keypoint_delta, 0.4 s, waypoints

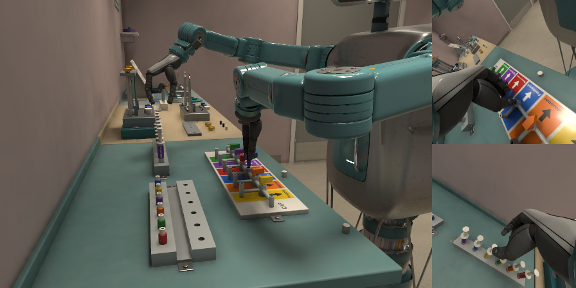R -162 142 1017, 5 97 -24, -98 0 -20, 21, tips 15 22 124, 15 72 125, 6 44 74. L 88 256 851, 0 100 0, 3 0 -100, 7, tips 16 -35 124, 24 -58 126, 7 -56 125. Base. Camera 335, 0 26 96, 100 0 0

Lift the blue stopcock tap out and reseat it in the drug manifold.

R500500500504500500496500499t500500500i500500500m500500500 L500511500499500506499500493t502482494i498510496m499508496 B500500500
